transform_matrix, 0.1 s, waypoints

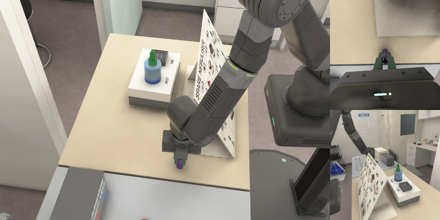R 470 187 836, 0 -1 -100, -100 4 0, 12. Base. Camera 511 755 1737, 1 -65 -76, -100 -3 1
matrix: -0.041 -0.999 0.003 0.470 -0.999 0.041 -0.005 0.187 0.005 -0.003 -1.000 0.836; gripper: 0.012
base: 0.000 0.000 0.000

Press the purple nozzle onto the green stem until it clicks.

matrix: -0.044 -0.999 -0.003 0.480 -0.999 0.044 -0.002 0.177 0.002 0.003 -1.000 0.856; gripper: 0.009
